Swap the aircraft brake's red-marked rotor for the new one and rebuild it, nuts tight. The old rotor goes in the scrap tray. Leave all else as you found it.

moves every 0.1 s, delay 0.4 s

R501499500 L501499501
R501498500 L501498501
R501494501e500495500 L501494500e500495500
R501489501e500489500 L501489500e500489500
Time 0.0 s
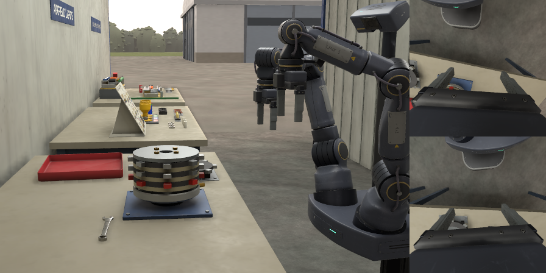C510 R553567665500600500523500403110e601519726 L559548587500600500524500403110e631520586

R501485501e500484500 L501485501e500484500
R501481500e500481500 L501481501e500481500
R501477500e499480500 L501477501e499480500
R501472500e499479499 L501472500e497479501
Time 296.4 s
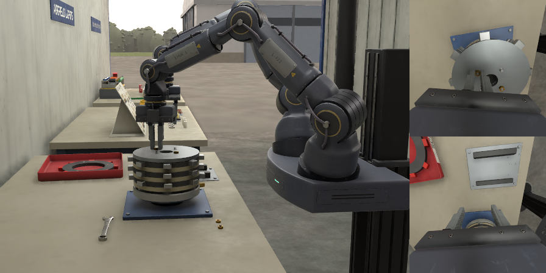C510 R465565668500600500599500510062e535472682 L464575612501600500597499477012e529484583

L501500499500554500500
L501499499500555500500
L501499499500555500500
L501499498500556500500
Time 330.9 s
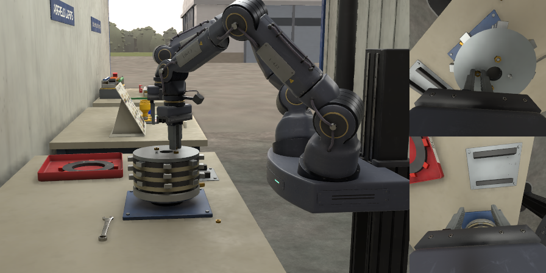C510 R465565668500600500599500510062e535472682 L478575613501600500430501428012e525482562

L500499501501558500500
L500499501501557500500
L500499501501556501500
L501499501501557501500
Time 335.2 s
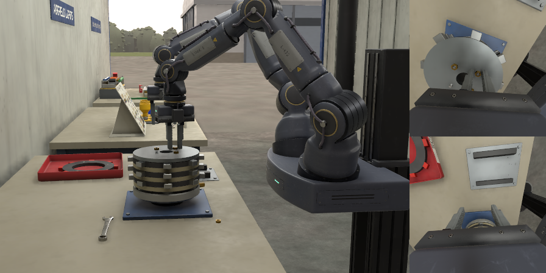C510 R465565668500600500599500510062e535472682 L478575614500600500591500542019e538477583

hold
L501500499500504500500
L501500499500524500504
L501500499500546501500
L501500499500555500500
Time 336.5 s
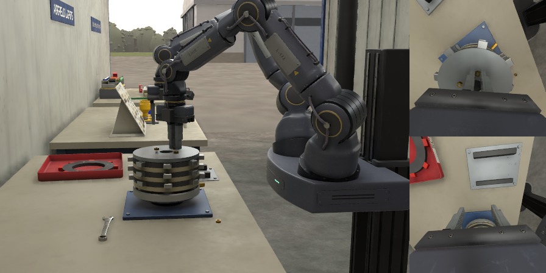C510 R465565668500600500599500510062e535472682 L478575614500600500577500436012e533477574

L499499500501556501500
L499499500501556501500
L499499500500556501500
L499499501500556500500
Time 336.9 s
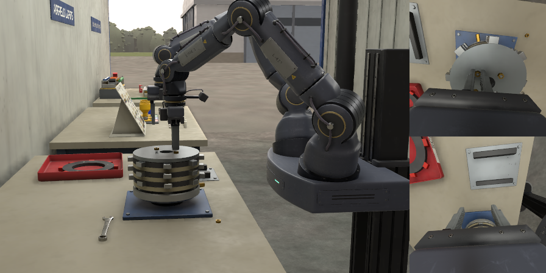C510 R465565668500600500599500510062e535472682 L478575614501600500501500400012e529479567

L499499501501556500500
L499499501501557501500
L500499501501556501500
L500499501501556500500
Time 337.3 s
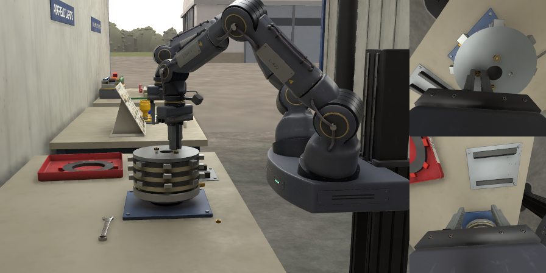C510 R465565668500600500599500510062e535472682 L478575613501600499425500433012e525482562

L500499501501556500500
L500499501501549500500e491512489
L500499501501542501500
L501499501501524501500
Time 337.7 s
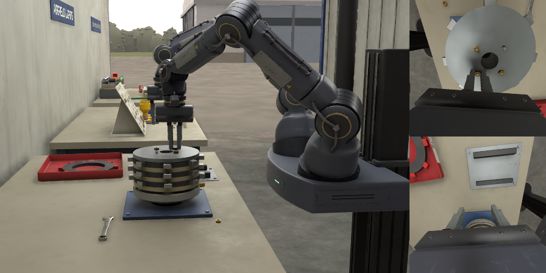C510 R465565668500600500599500510062e535472682 L478575613501600499401501514012e521485556

hold
L500499500500502500500
hold
hold
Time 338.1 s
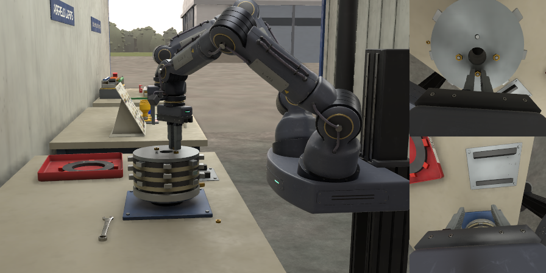C510 R465565668500600500599500510062e535472682 L478575613500600500432500573013e518490552

L501499499500500500500
hold
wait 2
L501499499500500500510
L501499499500500500508
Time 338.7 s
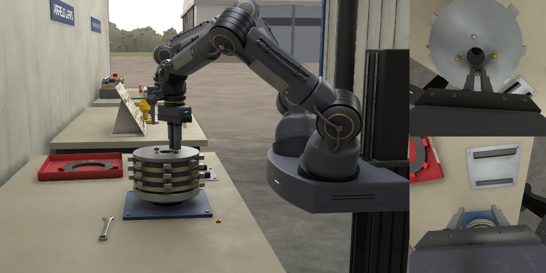C510 R465565668500600500599500510062e535472682 L478575613501600500434501576013e517490552

hold
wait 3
L501499500
L501492500500499501500
L502483499500498501503
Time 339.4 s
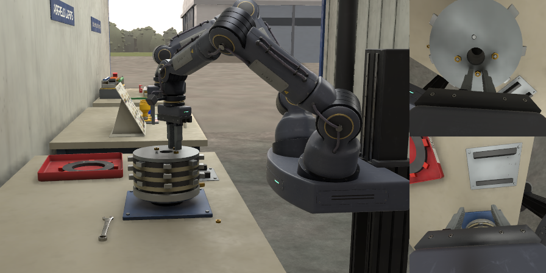C510 R465565668500600500599500510062e535472682 L478575613501600499434501575021e517490552

L509483488500490500500
L519490475500479500500
L525496465501470500500
L528498461501466500500
L530499459500465500500
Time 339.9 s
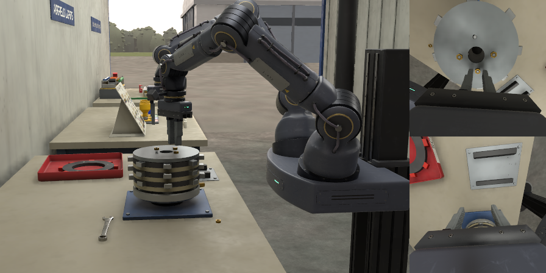C510 R465565668500600500599500510062e535472682 L478571613500600500432500573021e519489551

L530499460499465500500
L530500460500463499500
L529502461500464499500
L528509461500462500500
